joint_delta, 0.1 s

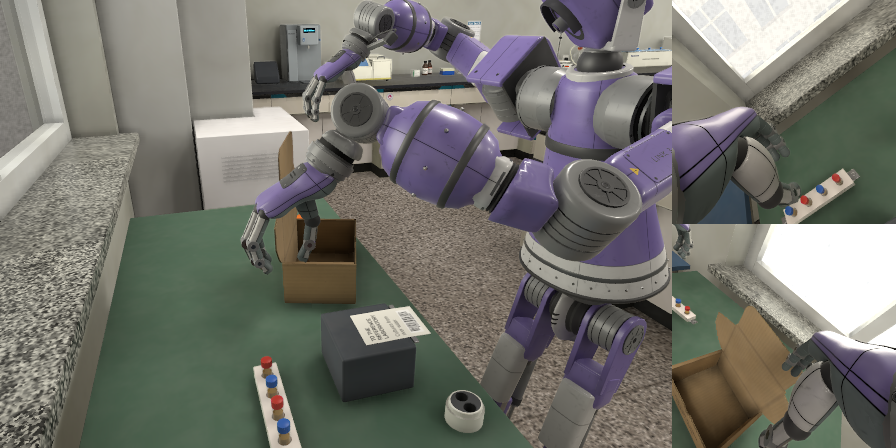R joints 57 113 -30 123 100 -64 24, 324 -402 1259, 0 0 -100, 100 -4 0, 80, tips 15 -1 124, 21 94 126, 4 94 125, -12 95 122. L joints 84 12 -57 73 44 -82 36, 600 3 1147, 0 0 -100, -98 22 0, 38, tips 16 -23 124, 21 -74 125, 4 -78 125, -12 -77 122. Torso joints 535. Base. Camera 808 583 1455, -41 -83 -39, -90 45 -1

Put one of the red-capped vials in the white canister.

R572575333511516592419500t500499500i500500500r500500500 L461483486457491574451499t500499500i500502500m500501500r500502500 B500500500
